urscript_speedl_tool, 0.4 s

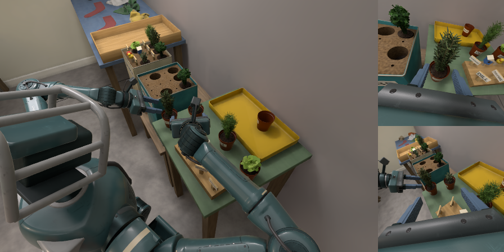R -27 535 504, -8 50 86, 100 0 9, 95. L -168 638 677, 81 54 25, 30 -1 -95, 56. Base. Camera 770, -4 75 66, 100 5 0

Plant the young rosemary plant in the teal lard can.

speedl(in_tool([0.000, 0.000, 0.000, 0.00, 0.00, 0.00]), a=5) # right
rq_move(35) # right
speedl(in_tool([-0.005, 0.002, 0.025, 0.01, -0.02, 0.01]), a=5) # left
rq_move(133) # left
set_base([0.000, 0.000, 0.000])
